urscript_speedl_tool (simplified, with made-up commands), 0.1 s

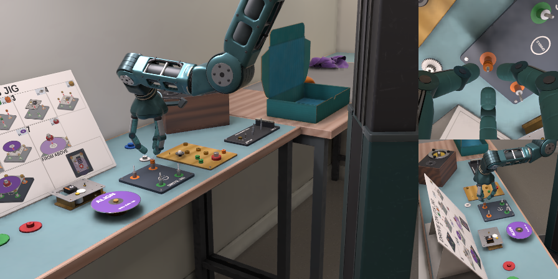R -173 473 1325, 0 100 0, -34 0 -94, 24, tips 0 -20 153, 17 10 152, -18 10 153. Base. Camera 543, -1 32 95, 100 3 0

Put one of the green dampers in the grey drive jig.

speedl(in_tool([0.078, -0.042, -0.025, 0.22, -0.30, 0.04]), a=5)
rq_move(215)
set_thumb([0.000, 0.000, 0.000])
set_index([0.000, 0.000, 0.000])
set_middle([0.000, 0.000, 0.000])
set_base([0.000, 0.000, 0.00])
